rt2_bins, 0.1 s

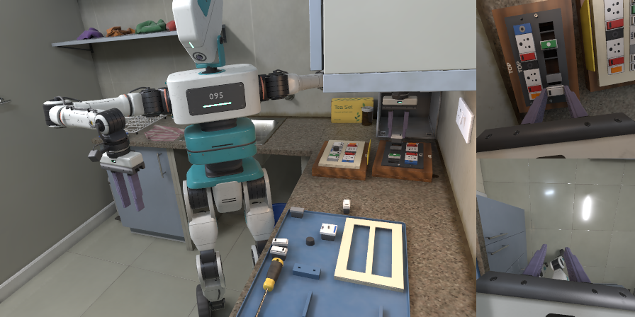R 420 -301 174, 0 0 -100, -61 -79 0, 46. L 32 766 100, 1 0 -100, -55 -83 0, 44. Base. Camera 1340 -59 666, -92 8 -39, 14 98 -11

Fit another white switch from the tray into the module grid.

0 128 128 128 128 128 128 164 128 128 128 128 128 128 188 128 128 128
